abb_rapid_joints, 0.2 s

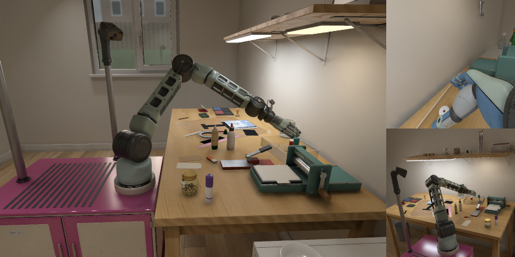R joints 127 -43 122 101 -18 2 123, 1030 28 101, 70 28 -66, 37 -93 1, 81, tips 13 -8 104, 18 87 105, 3 87 105, -11 87 102, -23 83 88. Camera 488 -1070 469, 5 95 -30, 100 -5 0
MoveAbsJ [126.9,-43.4,121.8,101.4,-17.7,2.4,123.1], vmax, fine, tool0;
g_MoveTo 80.6;
Set_thumb [12.6,-8.2,103.7];
Set_index [17.9,86.6,104.7];
Set_middle [3.4,87.0,105.0];
Set_ring [-10.9,86.9,102.2];
Set_little [-23.1,83.2,88.3];

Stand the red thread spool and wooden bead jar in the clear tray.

MoveAbsJ [121.8,-39.6,116.9,105.3,-23.6,7.8,130.4], vmax, fine, tool0;
Set_thumb [12.7,-8.4,103.5];
Set_index [17.8,86.4,104.6];
Set_middle [3.4,87.4,104.9];
Set_ring [-10.8,87.8,102.4];
Set_little [-23.5,86.0,86.3];
